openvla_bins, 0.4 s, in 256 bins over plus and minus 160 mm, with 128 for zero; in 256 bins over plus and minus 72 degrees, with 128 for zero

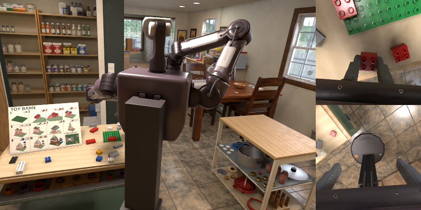R 81 -46 1173, -5 94 33, 97 13 -20, 110. L -222 214 1565, -5 94 34, 10 -33 94, 30. Base. Camera 789, 5 -94 -33

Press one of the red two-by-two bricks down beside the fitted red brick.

128 128 128 128 128 128 255 78 115 118 125 182 147 0 128 128 128
